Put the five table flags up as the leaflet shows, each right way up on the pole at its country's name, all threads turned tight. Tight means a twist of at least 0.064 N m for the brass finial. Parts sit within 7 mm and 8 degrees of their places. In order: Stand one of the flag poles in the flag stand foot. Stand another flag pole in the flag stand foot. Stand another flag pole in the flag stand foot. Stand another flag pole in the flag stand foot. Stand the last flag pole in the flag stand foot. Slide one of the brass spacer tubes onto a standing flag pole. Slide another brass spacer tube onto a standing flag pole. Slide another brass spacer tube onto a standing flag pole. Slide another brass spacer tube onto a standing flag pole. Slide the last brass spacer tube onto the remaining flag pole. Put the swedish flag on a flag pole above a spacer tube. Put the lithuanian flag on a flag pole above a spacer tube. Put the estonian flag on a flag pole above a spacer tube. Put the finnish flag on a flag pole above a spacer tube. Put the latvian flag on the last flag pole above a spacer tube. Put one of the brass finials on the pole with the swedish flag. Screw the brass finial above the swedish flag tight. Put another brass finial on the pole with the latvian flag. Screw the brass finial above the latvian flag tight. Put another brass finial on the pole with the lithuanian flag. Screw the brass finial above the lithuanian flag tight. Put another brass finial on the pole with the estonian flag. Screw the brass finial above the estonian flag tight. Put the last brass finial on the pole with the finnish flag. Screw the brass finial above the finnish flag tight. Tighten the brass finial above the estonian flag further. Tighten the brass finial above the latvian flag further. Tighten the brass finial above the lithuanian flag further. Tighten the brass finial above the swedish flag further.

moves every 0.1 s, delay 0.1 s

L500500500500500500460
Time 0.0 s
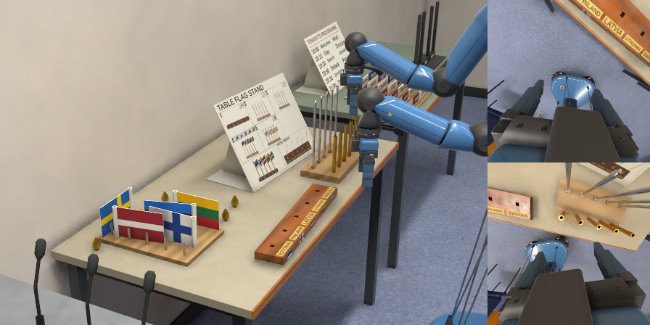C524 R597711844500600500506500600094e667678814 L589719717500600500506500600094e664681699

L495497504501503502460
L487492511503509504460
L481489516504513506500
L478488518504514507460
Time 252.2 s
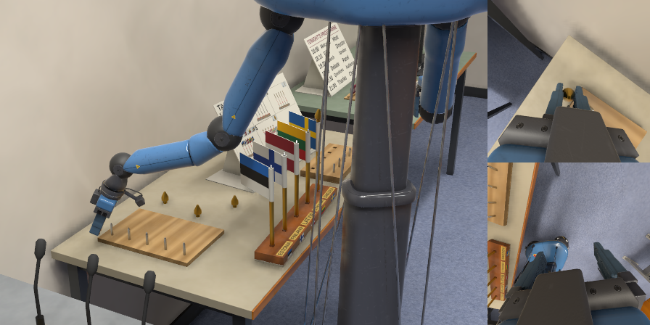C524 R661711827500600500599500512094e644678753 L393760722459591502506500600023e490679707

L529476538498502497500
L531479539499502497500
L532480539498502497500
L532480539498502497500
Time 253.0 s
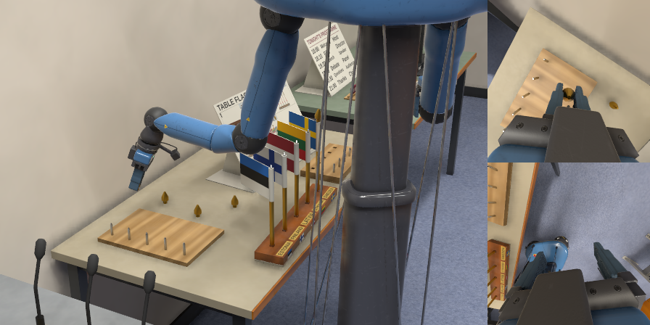C524 R661711827500600500599500512094e644678753 L420740756466594500511505599023e507684713

L535480537499502497500
L535480536499502498500
L535480535499503498500
L537481535499504498500
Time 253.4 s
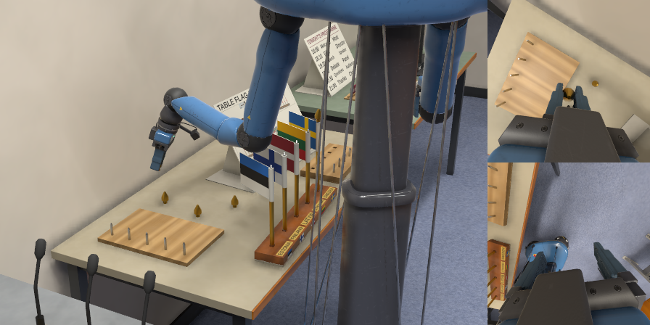C524 R661711827500600500599500512094e644678753 L436731772469595499514506599023e511684717

L539483534500504499500
L540484533500505499500
L542485531501507499500
L543486531501508500500
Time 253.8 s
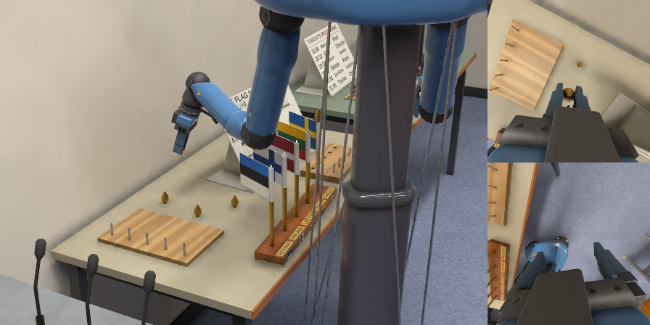C524 R661711827500600500599500512094e644678753 L453724787470595501522506597023e514684721

L544487530501509500500
L544487529502510500500
L544487529502510500500
L545487528501510500500
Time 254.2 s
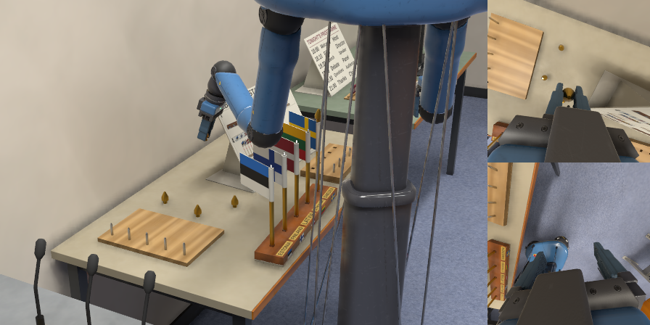C524 R661711827500600500599500512094e644678753 L472718800470595507535504594023e518684724

L545487528501511500500
L545487527502511500500
L546486527502511500500
L546486526502511500500
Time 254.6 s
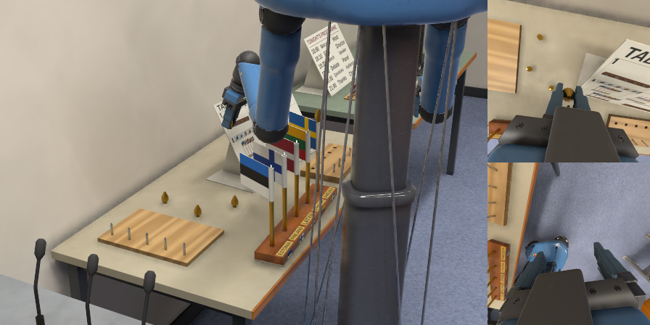C524 R661711827500600500599500512094e644678753 L492712812471595513550503587023e522683729

L546486526502511500500
L546486525502511500500
L547486525502512501500
L547486524502512501500
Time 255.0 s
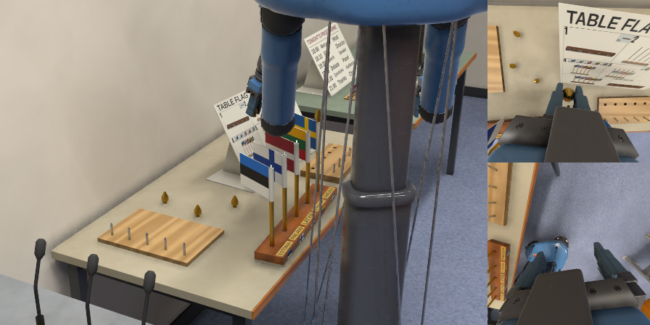C524 R661711827500600500599500512094e644678753 L513706824473594521564501577023e527680736

L547485524502511500500
L548485524502511500500
L548486523502512501500
L548487522502512501500
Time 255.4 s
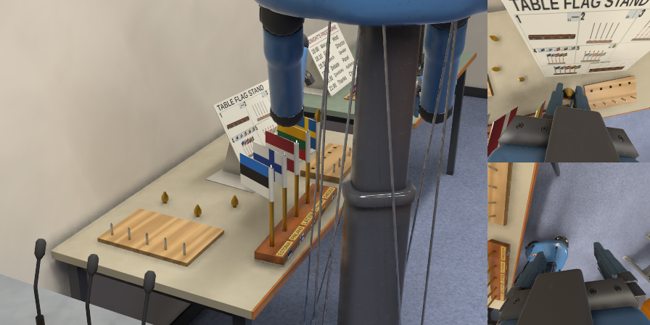C524 R661711827500600500599500512094e644678753 L534700835476593528576501565023e535676744

L548487521502512500500
L547488520501512500500
L540490517501510501500
L531492512501508501500
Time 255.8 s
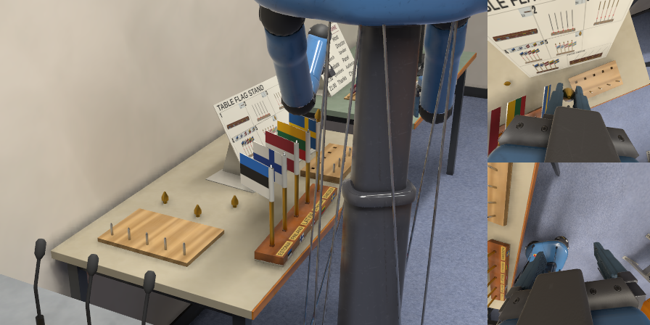C524 R661711827500600500599500512094e644678753 L555694844480592534587501550023e543670752

L517496506
hold
hold
hold
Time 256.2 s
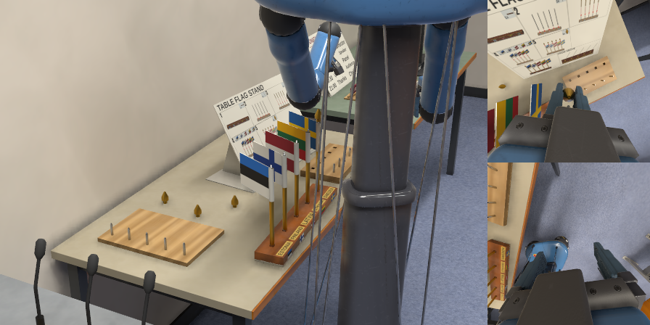C524 R661711827500600500599500512094e644678753 L561693847481592535589501545023e547667755

hold
hold
B498498504
B493494511
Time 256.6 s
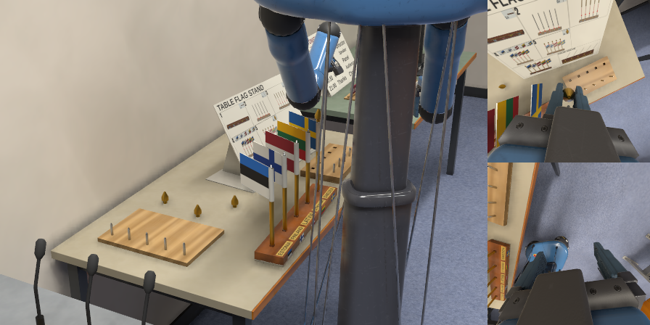C524 R661711827500600500599500512094e644678753 L561693846481592535589501546023e547667755

B486489519
L501498498501501500500 B480485527
B476482534
L502497496 B472478540
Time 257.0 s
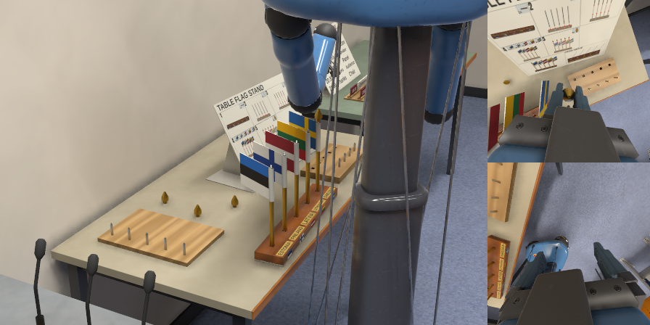C524 R657711827500600500598500519094e645678752 L556693839479592534586500551023e548667748

B468475545
B465472550
B463470554
B461468558
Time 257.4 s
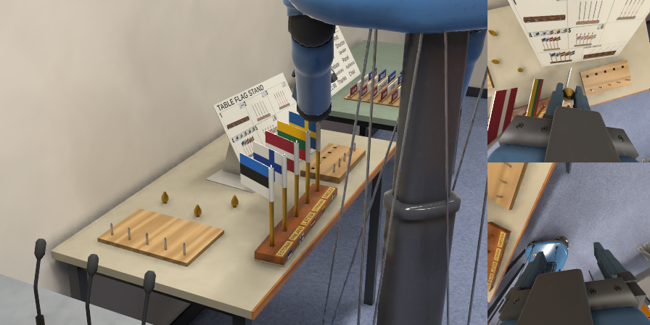C524 R650711823500600500595500533094e649678747 L548693820475592531578500563023e553668730

B459466560
B458466560
B459466559
B460467558
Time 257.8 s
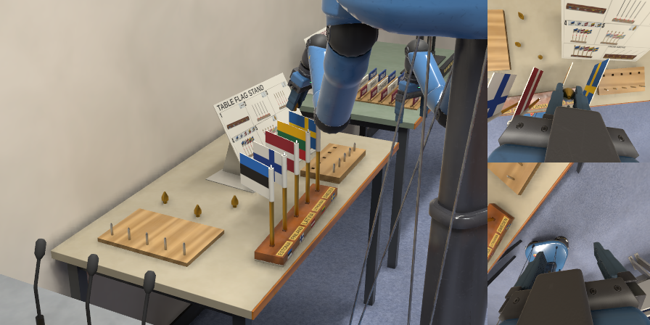C524 R642711817500600500587500549094e654678743 L542693796469591526565500576023e563668709

B462469556
B464471553
B467473549
B470476543
